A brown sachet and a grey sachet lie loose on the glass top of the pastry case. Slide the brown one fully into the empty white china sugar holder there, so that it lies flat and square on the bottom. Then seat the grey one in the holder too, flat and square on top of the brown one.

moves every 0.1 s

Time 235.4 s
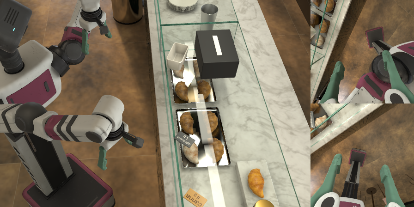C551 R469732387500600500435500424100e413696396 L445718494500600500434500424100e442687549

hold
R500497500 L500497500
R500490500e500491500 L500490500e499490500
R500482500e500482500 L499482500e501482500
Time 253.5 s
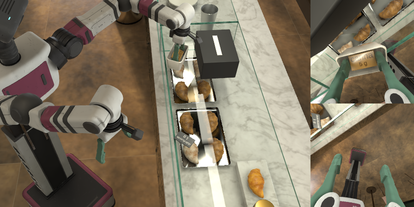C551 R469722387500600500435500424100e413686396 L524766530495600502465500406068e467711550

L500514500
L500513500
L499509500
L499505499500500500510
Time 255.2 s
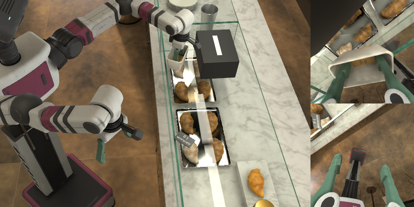C551 R469722387500600500435500424100e413686396 L523772530495600502465500407064e468716550

L500492500
L500483499
L500476499
L501472499499499500500
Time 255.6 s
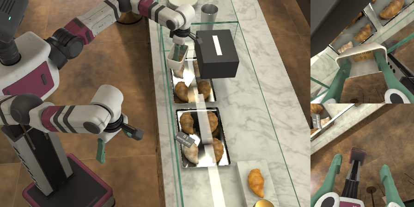C551 R469722387500600500435500424100e413686396 L524764530495600502465500406064e468711550

L502470498498498499500
L505471495497495499520
L515478484491484498500
L525487472485473497500
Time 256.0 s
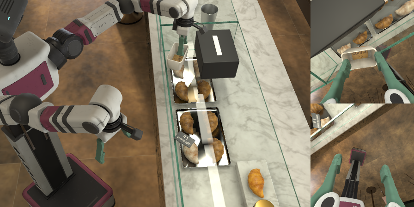C551 R469722387500600500435500424100e413686396 L529753525499600491482491402064e470711547

L528496462482469500500
L527502453482470504500
L523504447484473506500
L518503445486477508500
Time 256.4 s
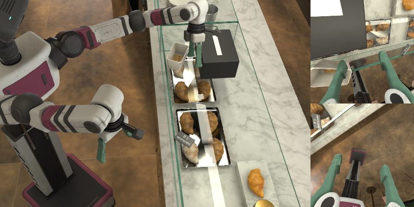C551 R469722387500600500435500424100e413686396 L540753504502594466526467409084e480724534

L512501446489480509500
L508500446491483510500
L505499446492485511500
L502499446493487511500
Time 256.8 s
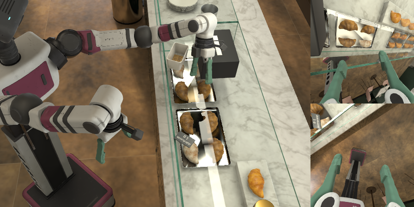C551 R469722387500600500435500424100e412686396 L543753480496588453553462424084e488728516

L499499446495488511500
L496498446497490511500
L492498446499491511500
L488499447500491511500
